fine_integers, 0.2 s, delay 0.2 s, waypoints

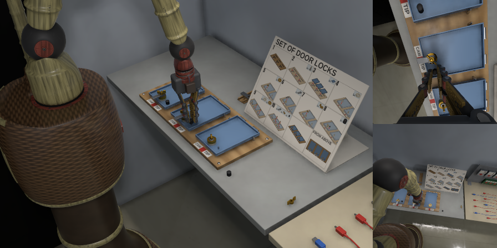R 444 -28 881, 0 0 -100, 100 7 0, 12. Base. Camera 86 -1443 1959, 19 77 -61, 95 -31 -10
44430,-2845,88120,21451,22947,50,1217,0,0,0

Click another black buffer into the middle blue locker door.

44387,-2839,87672,21322,23075,46,10,-1,7,1
